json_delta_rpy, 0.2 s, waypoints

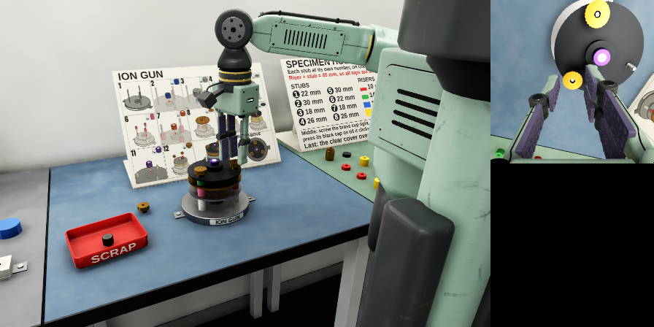R 648 81 135, 0 0 -100, 91 41 0, 30. Base. Camera -15 299 418, 86 -31 -40, -34 -94 1

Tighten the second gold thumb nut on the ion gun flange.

{"arm": {"position": {"x": -0.1, "y": -0.1, "z": 2.3}, "rotation": {"roll": 0.0, "pitch": 0.0, "yaw": 28.6}}, "base": {"forward": -0.1, "left": -0.1, "turn_left": 0.0}}
